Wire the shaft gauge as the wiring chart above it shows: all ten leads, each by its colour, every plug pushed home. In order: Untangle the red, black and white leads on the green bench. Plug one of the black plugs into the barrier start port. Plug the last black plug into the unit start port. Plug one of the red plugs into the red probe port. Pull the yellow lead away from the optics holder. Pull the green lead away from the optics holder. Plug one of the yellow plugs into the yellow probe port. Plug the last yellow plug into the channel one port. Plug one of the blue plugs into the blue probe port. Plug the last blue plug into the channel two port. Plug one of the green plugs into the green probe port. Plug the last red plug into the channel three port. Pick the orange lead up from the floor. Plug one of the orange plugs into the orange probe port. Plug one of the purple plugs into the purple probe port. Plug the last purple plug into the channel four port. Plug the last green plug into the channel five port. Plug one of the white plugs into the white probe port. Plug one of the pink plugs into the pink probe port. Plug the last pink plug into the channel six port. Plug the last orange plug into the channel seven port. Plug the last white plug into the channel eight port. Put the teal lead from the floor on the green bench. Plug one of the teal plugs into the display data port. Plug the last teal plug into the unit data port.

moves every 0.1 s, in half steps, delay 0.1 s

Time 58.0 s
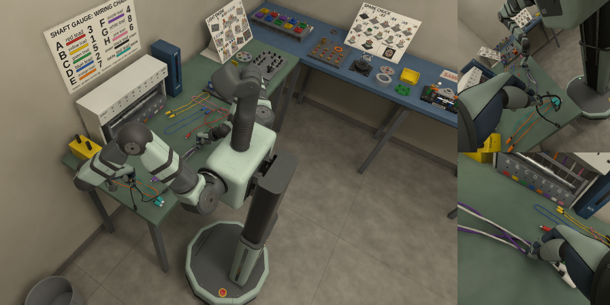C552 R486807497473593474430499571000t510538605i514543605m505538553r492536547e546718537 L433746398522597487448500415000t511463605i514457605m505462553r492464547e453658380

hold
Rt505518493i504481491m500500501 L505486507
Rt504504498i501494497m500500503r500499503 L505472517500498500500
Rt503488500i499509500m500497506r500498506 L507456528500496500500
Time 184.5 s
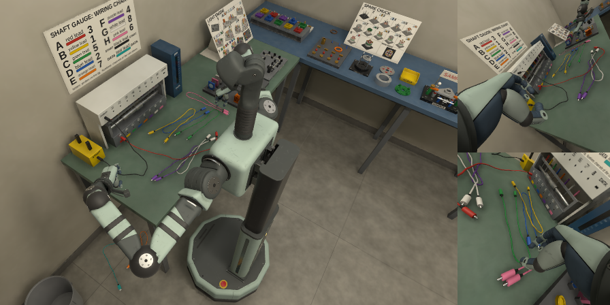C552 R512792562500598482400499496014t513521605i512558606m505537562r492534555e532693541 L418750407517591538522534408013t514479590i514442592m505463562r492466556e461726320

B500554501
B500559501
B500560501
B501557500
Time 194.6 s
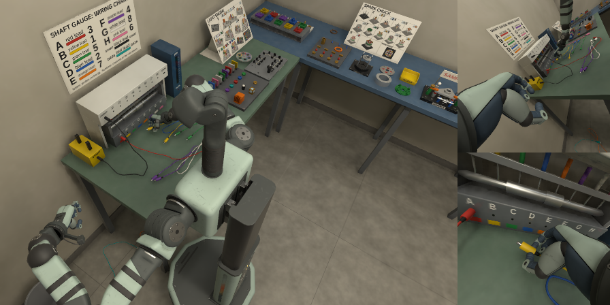C552 R423802519458586470443501582002t514527590i515548591m506537554r492534549e485702492 L394750367518591538522534409013t514479590i514442592m505463562r492466556e437727281

R496500479491528496500r500501499
R494500476489534496500
R494498476486536497500
R494498476486538499500
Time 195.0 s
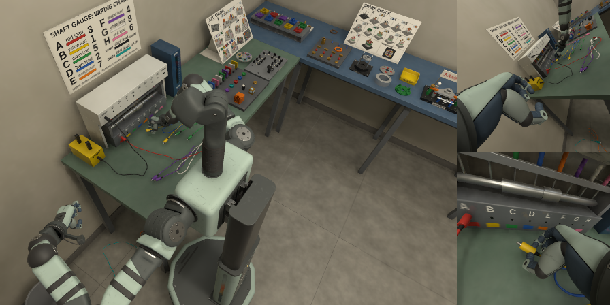C552 R421802515454585473462509592003t514527590i515547591m506538552r492536547e482699489 L394750367518591538522534409013t514479590i514442592m505463562r492466556e437727281

R495500475486538499500
R495500475486536499500
R495500475486536499500
R495500475485538501500e480500480
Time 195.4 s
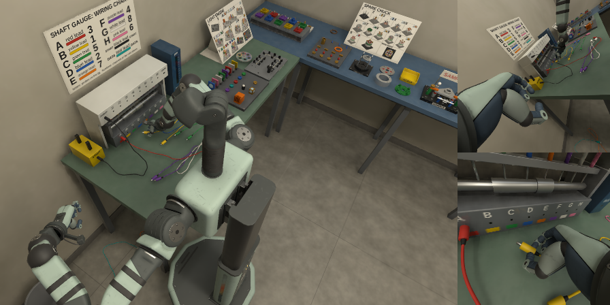C552 R419802510448582477487519597003t514527590i515547591m506538552r492536547e480697486 L394750367518591538522534409013t514479590i514442592m505463562r492466556e437727281

R495500475485538503500
R495500475485536503500
R495500475485536503500
R495500475487538506500
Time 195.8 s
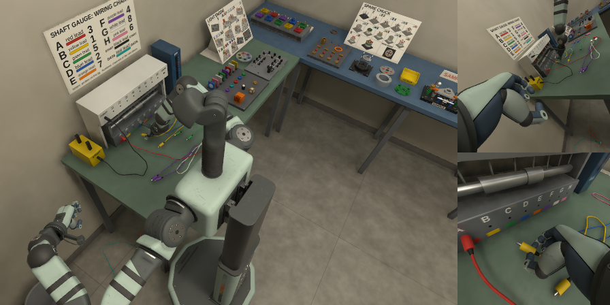C552 R418802506442580482510528595003t514527590i515547591m506538552r492536547e477698483 L394750367518591538522534409013t514479590i514442592m505463562r492466556e437727281

R495500475487538506500
R495500475488538508500
R495498475488536508500
R492500478488534508500
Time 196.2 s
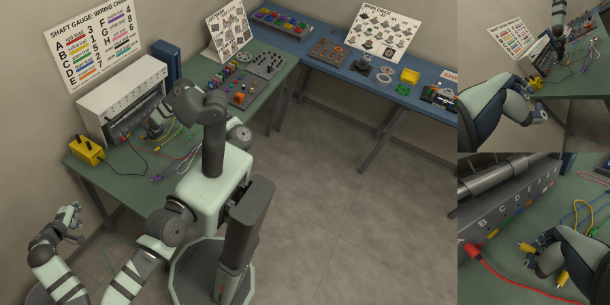C552 R416802501435576492533538586003t514527590i515547591m506538552r492536547e474699481 L394750367518591538522534409013t514479590i514442592m505463562r492466556e437727281

R489502484491532506500
R478504496493524507500
R467506510495514505500
R464508519498506502500
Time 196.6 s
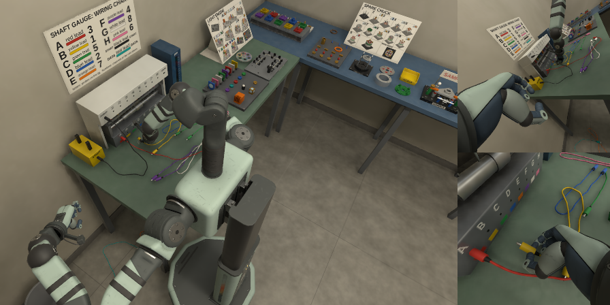C552 R413802497431572501549546574003t514527590i515547591m506538552r492536547e471702478 L394750367518591538522534409013t514479590i514442592m505463562r492466556e437727281

R468508520
R479504514
hold
R502498502
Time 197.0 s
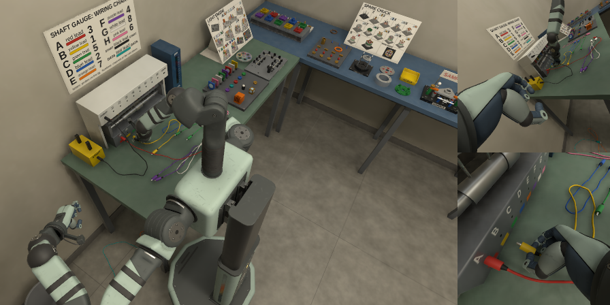C552 R406804501431572502551547572003t514527590i515547591m506538552r492536547e469707476 L393750367518591538522534409013t514479590i514442592m505463562r492466556e437727281

hold
hold
hold
hold
R502498502
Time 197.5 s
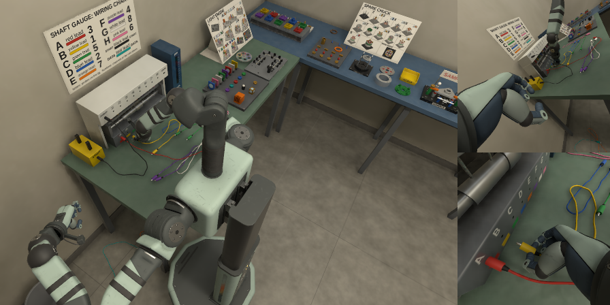C552 R406804501430572502551547572003t514527590i515547591m506538552r492536547e469707476 L394750367518591538522534409013t514479590i514442592m505463562r492466556e437727281

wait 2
R504500501
hold
R500500502500502500500
R484498511504508501500
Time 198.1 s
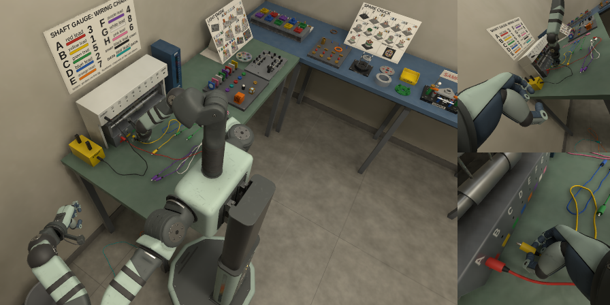C552 R406804502430572502551547572003t514527590i515547591m506538552r492536547e469707476 L394750367518591538522534409013t514479590i514442592m505463562r492466556e437727281

R470498519506512501500
R473500515
R484498511502504502500
R492498509
